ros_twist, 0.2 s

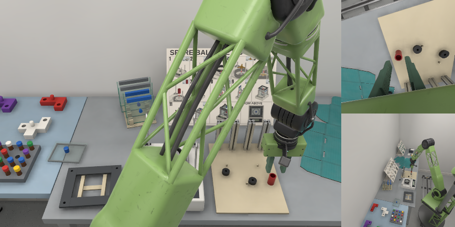R 691 -135 70, 0 0 -100, -57 82 0, 34. Base. Camera 7 -235 814, 62 45 -64, 58 -82 -1

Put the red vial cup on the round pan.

twist: {linear: {x: 0.001, y: 0.003, z: -0.025}, angular: {x: 0.00, y: 0.00, z: 0.00}}
gripper: {position: 0.034}
cmd_vel: {linear: {x: 0.000, y: 0.000}, angular: {z: 0.00}}
